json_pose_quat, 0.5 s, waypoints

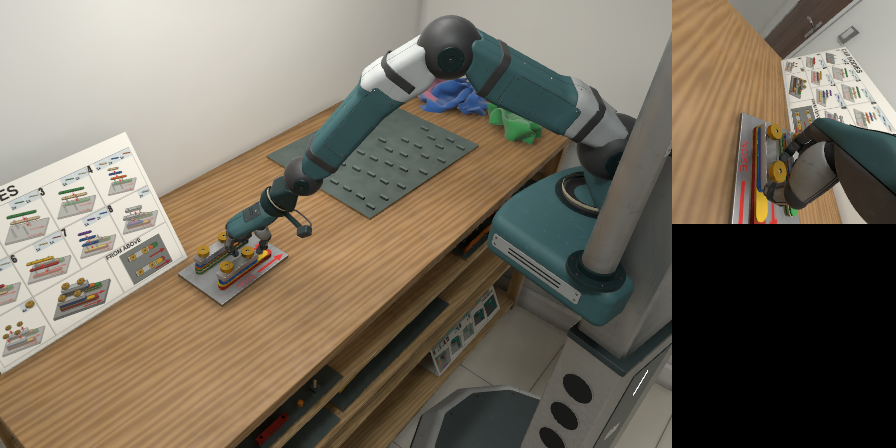R 504 485 65, 21 -9 -97, 44 90 2, 21, tips 15 22 124, 15 72 125, 7 43 74. Base. Camera -341 923 924, 60 -48 -64, -60 -80 3
{"arm": {"position": [0.504, 0.485, 0.065], "rotation": [0.115, 0.224, 0.968, -0.019], "gripper": 0.021, "thumb": [0.015, 0.022, 0.124], "index": [0.015, 0.072, 0.125], "middle": [0.007, 0.043, 0.074]}, "base": [0.000, 0.000, 0.000]}

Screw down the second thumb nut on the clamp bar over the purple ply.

{"arm": {"position": [0.504, 0.484, 0.065], "rotation": [0.158, 0.167, 0.973, -0.028]}}
